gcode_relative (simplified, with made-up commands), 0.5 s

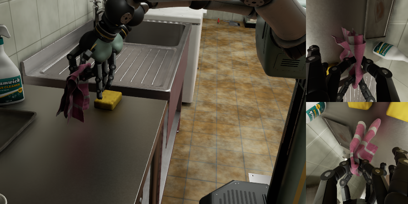R 701 336 164, 48 63 -62, -82 6 -57, 0, tips 0 -16 146, 23 84 142, 0 2 147, -23 84 142. L 707 405 168, 54 -3 -84, 84 -6 55, 0, tips 0 13 145, 23 -89 140, 0 -5 147, -23 -78 145. Camera 381 1247 529, 11 -89 -45, -99 -14 4

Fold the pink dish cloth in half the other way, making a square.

T1 G91 G1 X-44.9 Y3.7 Z-33.6 A0.5 B12.3 C-0.1 S0.0
T2 G91 G1 X-44.4 Y3.8 Z-33.9 A1.3 B11.7 C0.1 S0.0
